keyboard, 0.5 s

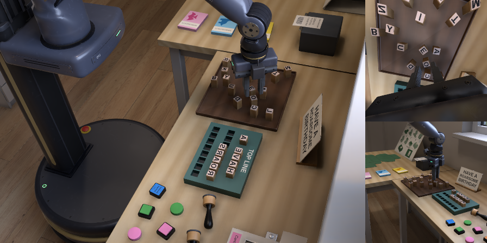R 115 805 879, 1 100 0, 99 -1 15, 28. Base. Camera 869, -7 72 69, 99 10 0

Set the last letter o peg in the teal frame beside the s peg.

> d1 f3
